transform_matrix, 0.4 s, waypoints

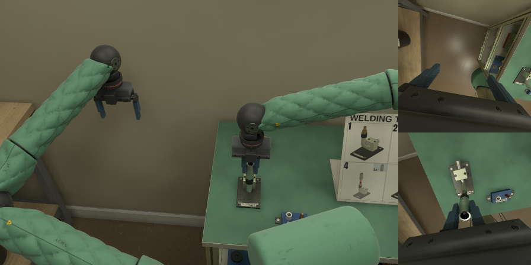R 513 130 166, 0 0 -100, 0 -100 0, 25. L 624 561 273, 0 0 -100, 0 -100 0, 110. Camera -254 135 1038, 72 14 -68, 13 -99 -6
right matrix: 1.000 -0.002 -0.003 0.513 -0.002 -1.000 0.000 0.130 -0.003 0.000 -1.000 0.166; gripper: 0.025
left matrix: 1.000 0.001 -0.003 0.624 0.001 -1.000 -0.001 0.561 -0.003 0.001 -1.000 0.273; gripper: 0.110

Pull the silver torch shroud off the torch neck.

right matrix: 1.000 -0.002 -0.002 0.513 -0.002 -1.000 0.001 0.129 -0.002 -0.001 -1.000 0.171; gripper: 0.000
left matrix: 1.000 0.001 -0.001 0.623 0.001 -1.000 0.000 0.561 -0.001 0.000 -1.000 0.273
